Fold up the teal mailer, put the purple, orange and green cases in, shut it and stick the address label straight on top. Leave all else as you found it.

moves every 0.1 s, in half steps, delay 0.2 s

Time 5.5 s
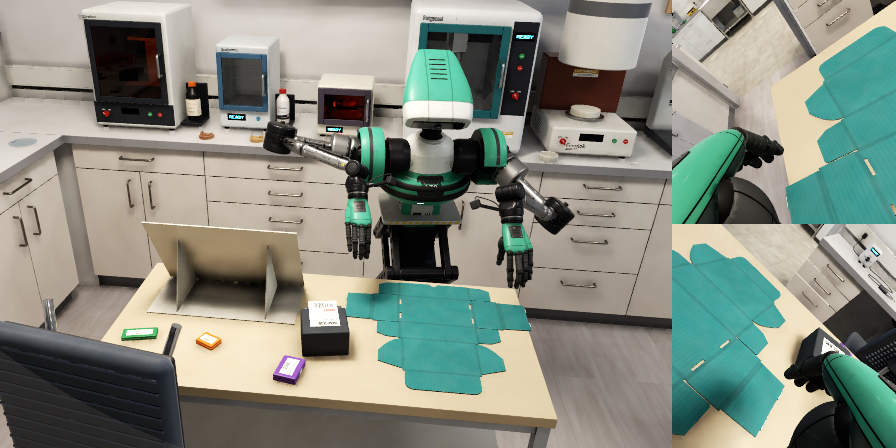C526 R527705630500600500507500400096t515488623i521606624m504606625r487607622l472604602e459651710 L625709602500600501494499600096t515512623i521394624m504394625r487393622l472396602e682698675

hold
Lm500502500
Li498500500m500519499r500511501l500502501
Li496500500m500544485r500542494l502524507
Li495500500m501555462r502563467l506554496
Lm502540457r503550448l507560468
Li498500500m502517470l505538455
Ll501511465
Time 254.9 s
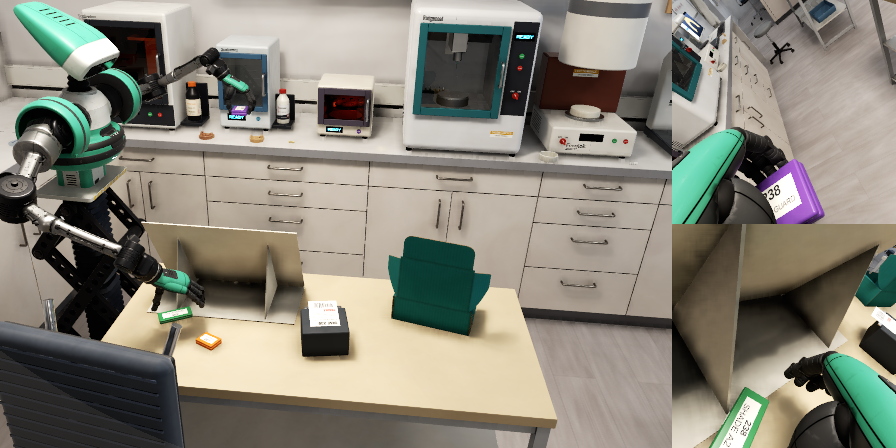C526 R399728583495599516592499539096t515488623i521606624m504606625r488607621l472604602e304653584 L413656801500600500400500499053t515487624i522420625m503419625r488419621l472423609e321644837

R489536519498500495500
R494526511
hold
hold
hold
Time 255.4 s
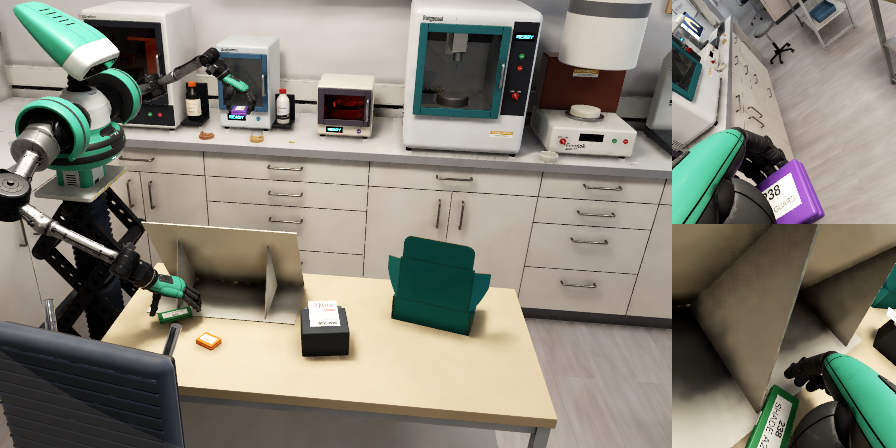C526 R396736588498599514592496539096t515488623i521606624m504606625r488607621l472604602e302653584 L413656802500600500400500499053t515487624i522420625m503419625r488419621l472423609e321644837

hold
R500504500
R500508500
R500512500
R500512500
R500510500
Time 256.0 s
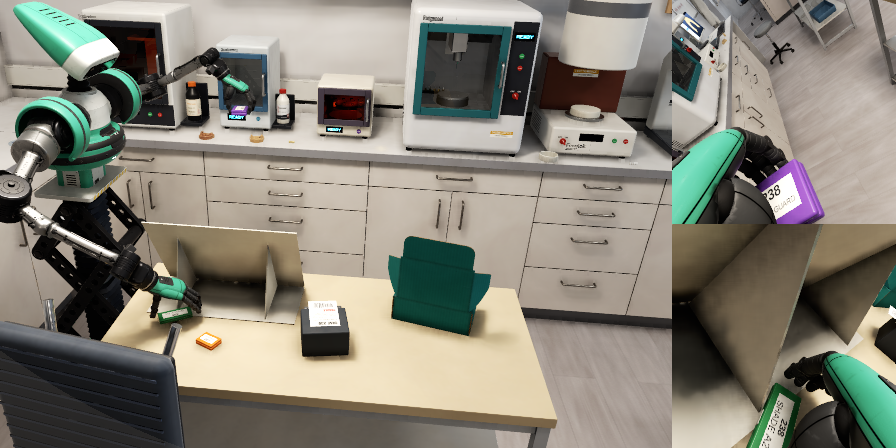C526 R396737588498599514592496539096t515488623i521606624m504606625r488607621l472604602e302654584 L413656801500600500400500499053t515487624i522420625m503419625r488419621l472423609e321644837

R500510500
R500510500
R497512501
R498500499
hold
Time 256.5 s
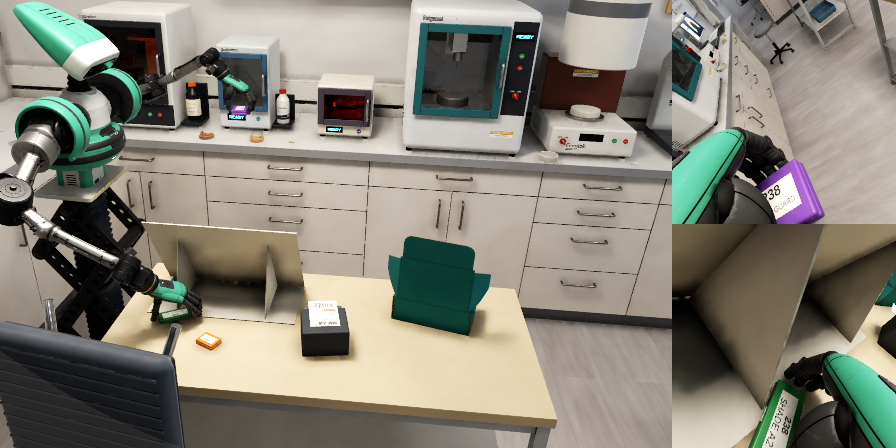C526 R396739588499599514592495539096t515488623i521606624m504606625r488607621l472604602e303656585 L413656802500600500400500499053t515487624i522420625m503419625r488419621l472423609e321644837

hold
hold
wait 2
R499498502t500503501i500491501m500495500r500495500l500497502
R499496502t500509501i500486501m500490500r500490500l500493504
R500496500t500511501i500486501m500487500r500488500l500491505
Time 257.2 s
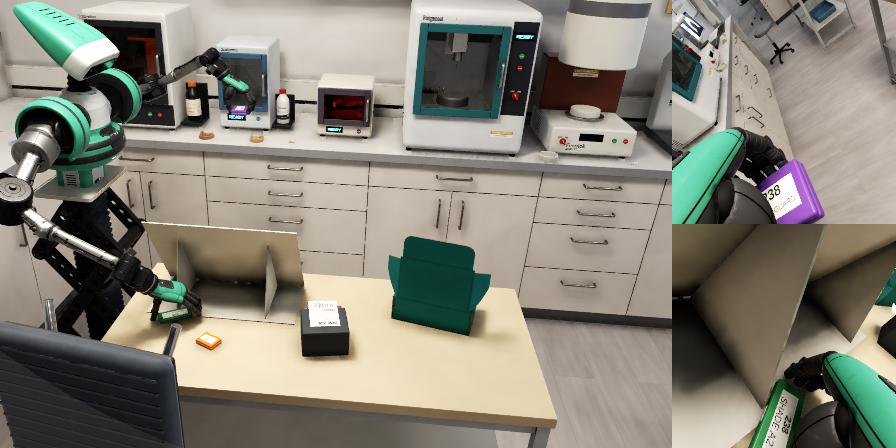C526 R396739588498599514592496539096t515489623i521603624m504605625r488606621l472604603e303656584 L413656802500600500400500499053t515487624i522420625m503419625r488419621l472423609e321644837

Rt500512500i500494500m500488500r500488500l500491504
Rt500507502i499495501m500501500r500494500l500495502 Li499511499m501506499
R500498500t500515503i499491501m500501500r500498500
R501488496t500523503i499488501m500499500r500497500
R503476491m500497501
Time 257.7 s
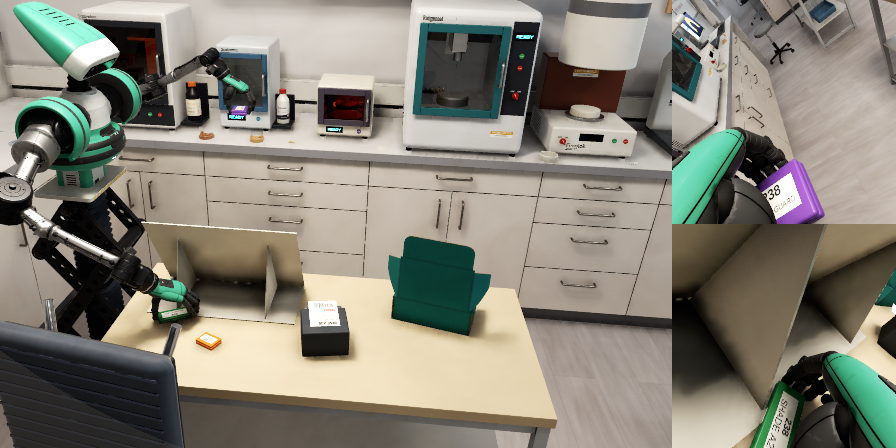C526 R396739588498599514592496539087t515494624i521595625m504597625r487594621l472593608e303655584 L413656802500600500400500499053t515487624i521420625m504419625r488419621l472423609e321644837

R511464476t500522501i500485501m500495500l500499501
R516458461
R522456451r501496501
R521460452t500522502
R513474471
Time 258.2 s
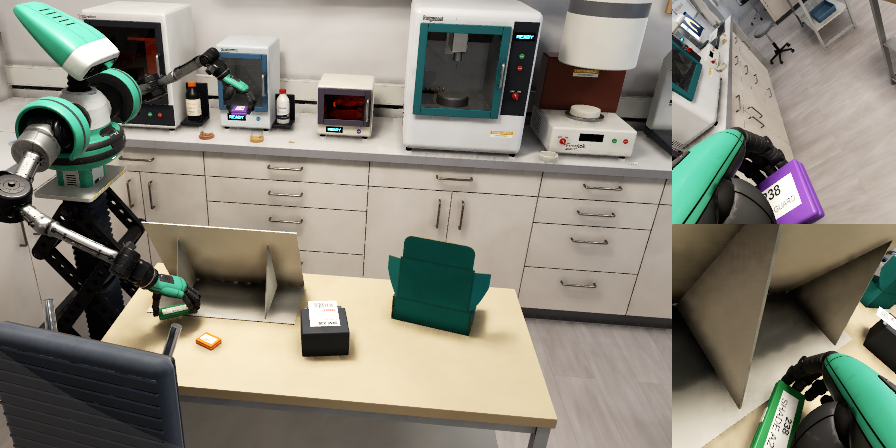C526 R399730581498599514592496539085t515496624i522595625m504596625r487594621l472591609e304654584 L413656802500600500400500499053t515487624i521420625m504419625r488419621l472423609e321644837

hold
R501498498500500500500
R500500500i499485501r501498500
hold
hold
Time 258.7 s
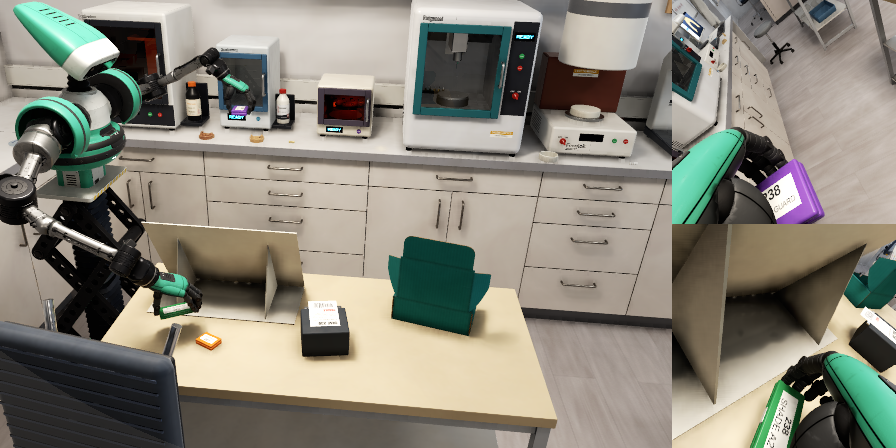C526 R401727577498599514592496539085t515496625i522595625m504596625r487594622l472590609e306655584 L413656802500600500400500499053t515487624i521420625m504419625r488419621l472423609e321644837

hold
R498500499
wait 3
R513456477502502501500
R526414458502504501500
R532384458
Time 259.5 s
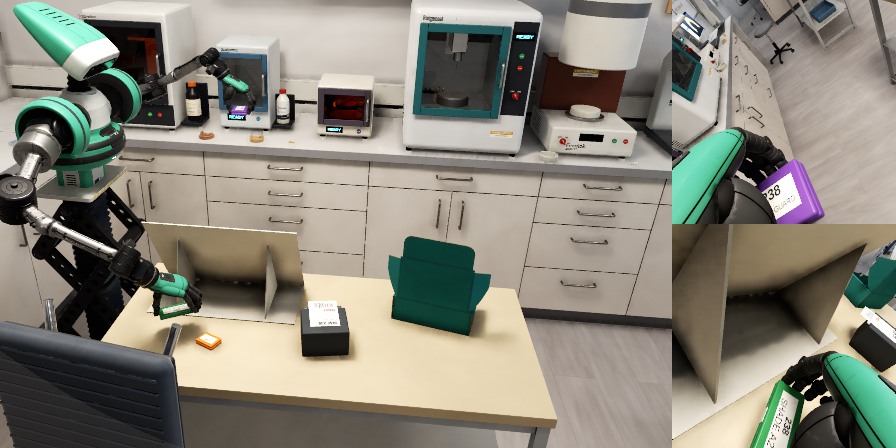C526 R401727577498599515592496539085t515496625i522595625m504596625r487594622l472590609e306655584 L413656801500600500400500499053t515487624i521420625m504419625r488419621l472423609e321644837

R528382474500504500500
R525376490498502499500
R520376503496502499500
R520378516494502498500
R518378528
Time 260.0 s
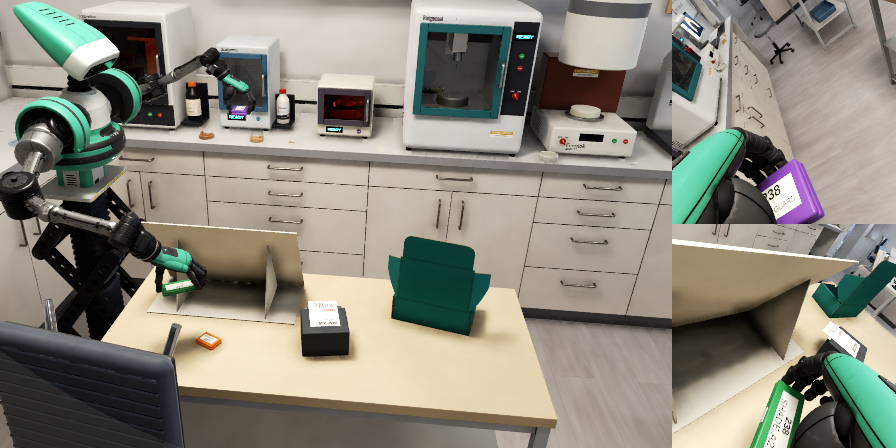C526 R408697570499599515593496537085t515496625i522595625m504596625r487594622l472590609e311649584 L413656801500600500400500499053t515487624i521420625m504419625r488419621l472423609e321644837

R516382540495500496500
R514386550495500496500e507476498
R511392564493500495500
R507400575493500495500
R506414589493500495500
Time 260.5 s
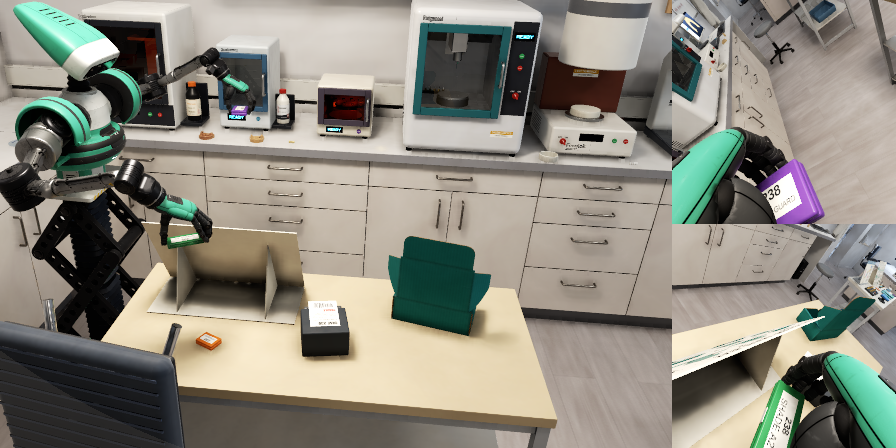C526 R412667579502600510593495536085t515496625i522595625m504596625r487594622l472590609e313643583 L413656801500600500400500499053t515487624i521420625m504419625r488419621l472423609e321644837

R505426599494500494500
R503444610494500494500
R500462617494502494500
R497484622496502494500
R494504623496502492500
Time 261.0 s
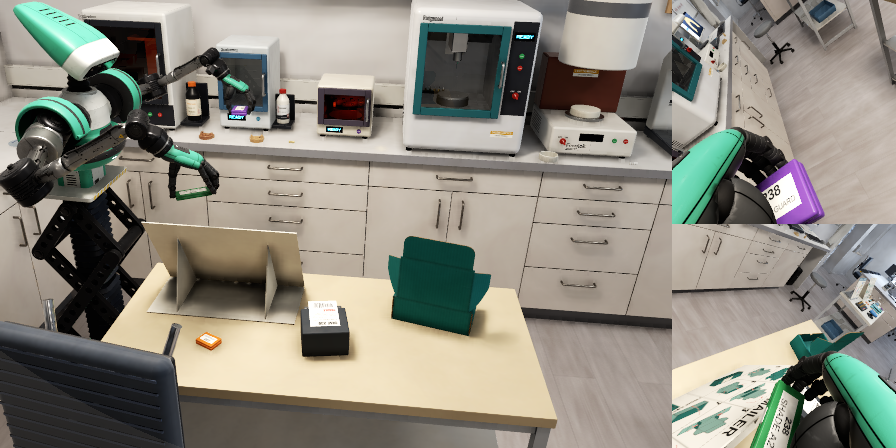C526 R414648604507600503593493536085t515496625i522595625m504596625r487594622l472590609e317643584 L413656801500600500400500499053t515487624i521420625m504419625r488419621l472423609e321644837

R492520616496502492500
R492530605498502493500
R494534589499500496500
R494532570499500496500
R496520541e506504502
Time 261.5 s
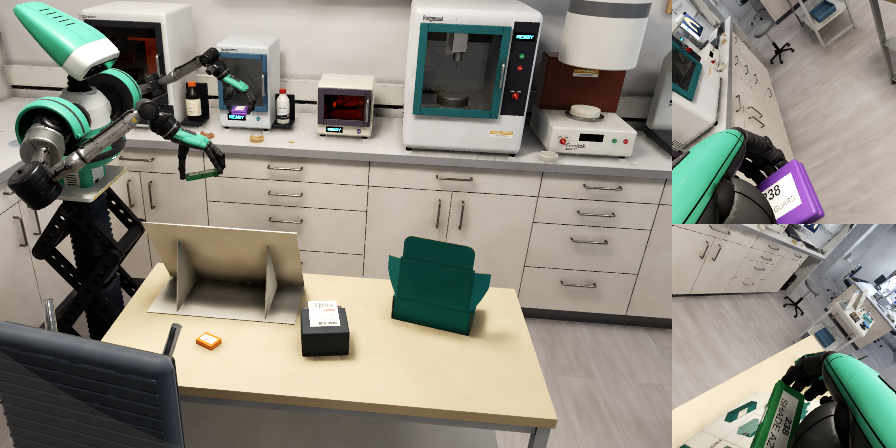C526 R412651633513599499593488534085t515496625i522595625m504596625r487594622l472590609e321646585 L413656802500600500400500499053t515487624i521420625m504419625r488419621l472423609e321644837

hold
R500500500
Rm499495500r502497500
hold
B504506494
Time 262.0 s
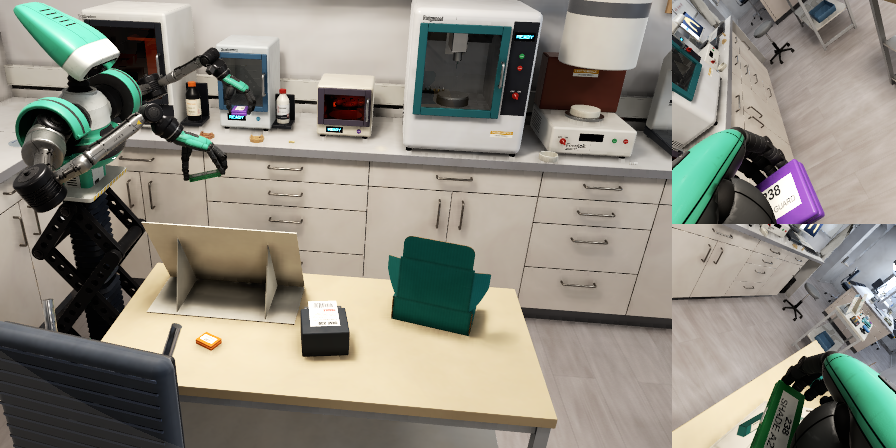C526 R412655640514599499593487534085t515496625i522595625m504596625r487594622l472590609e322647586 L413656801500600500400500499053t515487624i521420625m504419625r488419621l472423609e321644837

B511516482
B520527469
B527536459
B533545450
B537550444
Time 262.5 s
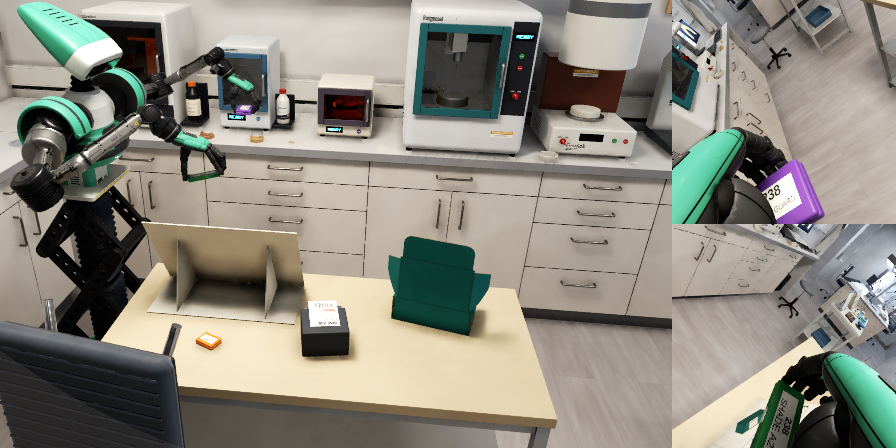C526 R412655640515599499595486529085t515495625i522595625m504596625r488594621l472590609e320647593 L423656800500600500400500506053t515487624i521420625m504419625r488419621l472423609e339645844

B540552441
B539550441
B537548444
B532542451
B525535461
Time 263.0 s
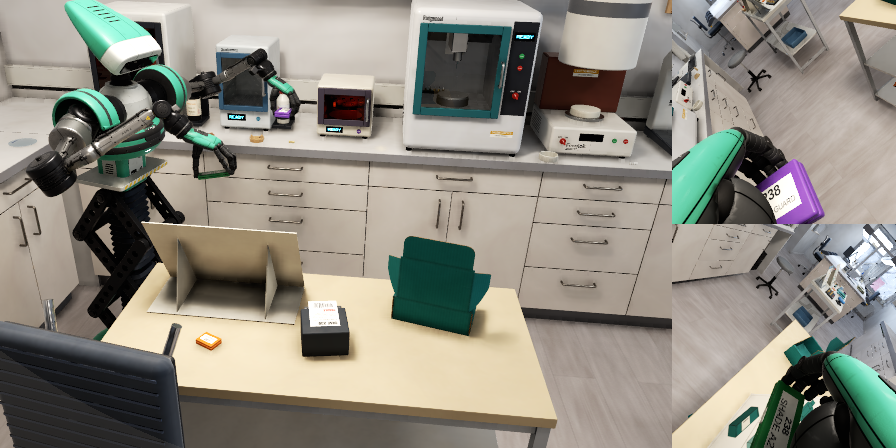C526 R420655642513599495599487509085t515495625i522595625m504596625r488594621l472590609e319647614 L463657798500600500403500525053t515487624i521420625m504419625r488419621l472423609e387644856

B517524473
B509513486
B504505494
B505505494
B510509488
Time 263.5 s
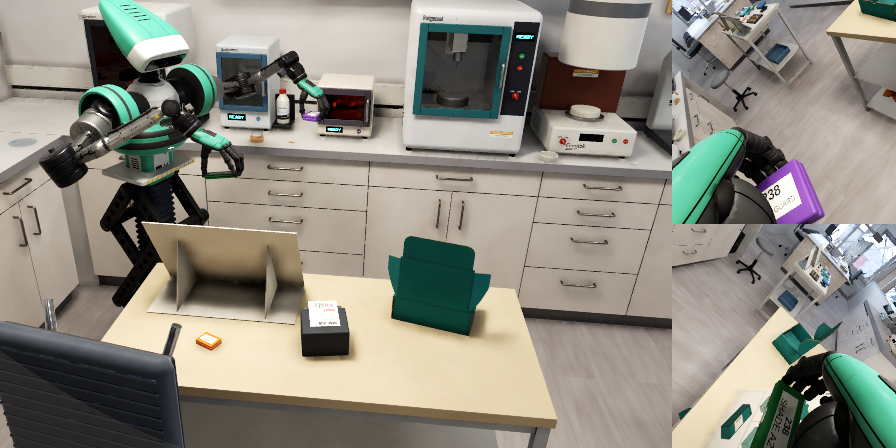C526 R424655642512599494599487499085t515495625i522595625m504596625r488594621l472590609e320647623 L483657793499600500406499535053t515487624i521420625m504419625r488419621l472423609e409644858

B515514481
B520519475
B525524469
B529527464
B533530459
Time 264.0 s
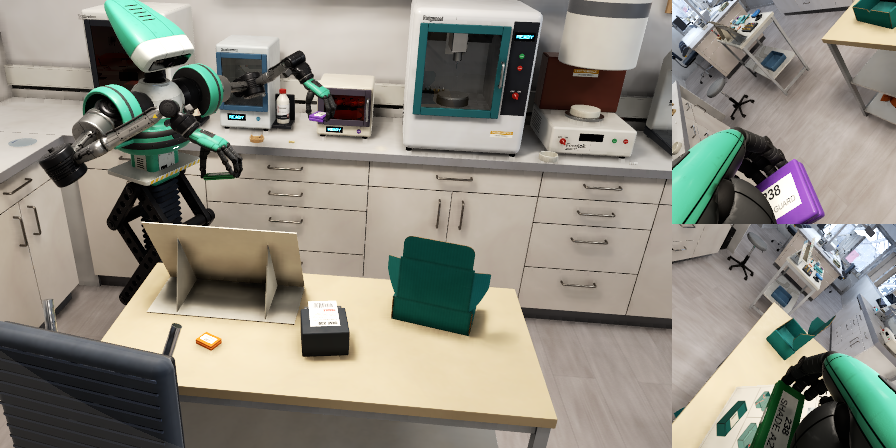C526 R426655640513599493599487493085t515495625i522595625m504596625r488594621l472590609e322647628 L494656786500600500409500541053t515487624i521420625m504419625r488419621l472423609e428645856

B536533455
B540537451
B543539447
B545541445
B546541443
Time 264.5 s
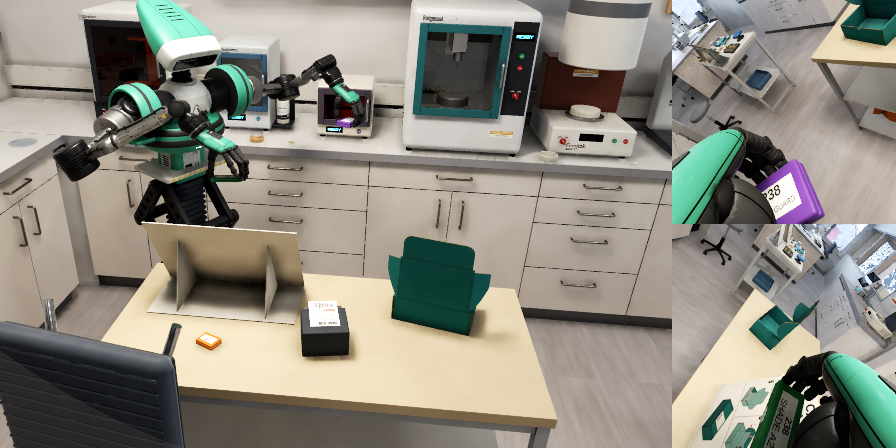C526 R431655634512599491596487477085t515495625i522595625m504596625r488594621l472590609e328647640 L521656768500600500416500555053t515487624i521420625m504419625r488419621l472423609e470644847

R499500497 B547542442
Lr501503500l501500500 B547542442
B547543443
B546542443
B545540445
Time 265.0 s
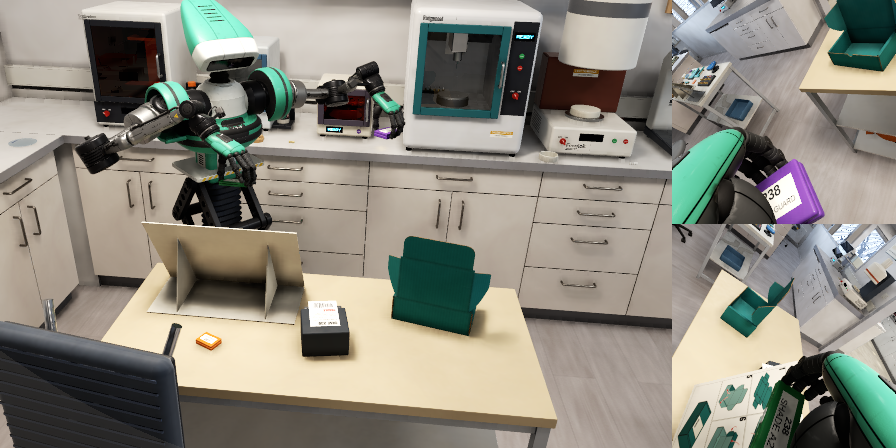C526 R438655626509599489590487458085t515495625i522595625m504596625r488594621l472590609e337647653 L554656739500600500429500571053t515487624i521420625m504419625r488419621l473422609e519644827

B542538448
B540536451
B536534454
B533530459
Rt501521502i498485501m500496500 B529527465
